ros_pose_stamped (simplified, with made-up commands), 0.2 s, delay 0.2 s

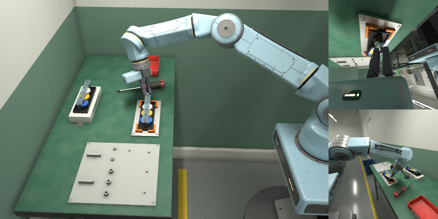R 655 -205 68, -24 31 -92, -86 -51 5, 8. Base. Camera 555 698 741, 3 -76 -65, -100 -4 0
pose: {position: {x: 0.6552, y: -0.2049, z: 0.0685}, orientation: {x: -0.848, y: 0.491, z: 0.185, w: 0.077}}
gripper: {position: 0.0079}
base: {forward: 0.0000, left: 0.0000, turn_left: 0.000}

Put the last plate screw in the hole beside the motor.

pose: {position: {x: 0.6539, y: -0.2065, z: 0.0648}, orientation: {x: -0.848, y: 0.491, z: 0.183, w: 0.075}}
gripper: {position: 0.0000}
